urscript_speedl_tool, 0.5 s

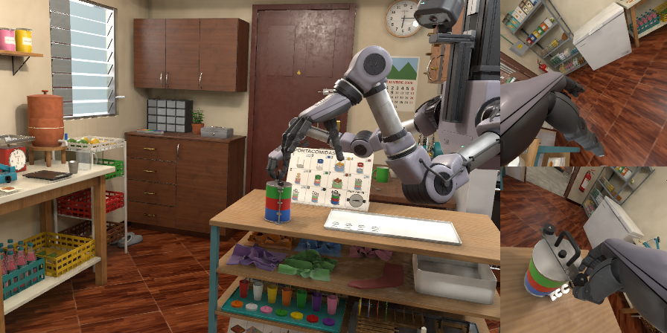R 142 392 1974, 0 100 0, -86 0 -50, 30, tips 15 24 125, 23 70 125, 5 70 126, -11 40 66, -27 37 59. L 144 143 972, 0 100 0, 100 0 1, 96, tips 15 12 123, 26 -105 124, 5 -106 125, -16 -106 122, -40 -102 103. Base. Camera 1357, 1 18 98, 100 -4 0

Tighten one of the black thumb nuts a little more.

speedl(in_tool([0.000, 0.000, 0.000, 0.00, 0.00, 0.00]), a=5) # right
rq_move(238) # right
set_thumb([0.001, 0.014, -0.003]) # right
set_index([-0.001, -0.014, 0.000]) # right
set_middle([0.000, -0.015, 0.000]) # right
set_ring([0.000, 0.000, 0.000]) # right
set_little([0.000, 0.000, 0.000]) # right
speedl(in_tool([0.000, 0.000, 0.000, 0.00, 0.00, 0.00]), a=5) # left
rq_move(0) # left
set_thumb([0.000, 0.000, 0.000]) # left
set_index([0.000, 0.000, 0.000]) # left
set_middle([0.000, 0.000, 0.000]) # left
set_ring([0.000, 0.000, 0.000]) # left
set_little([0.000, 0.000, 0.000]) # left
set_base([0.000, 0.000, 0.000])
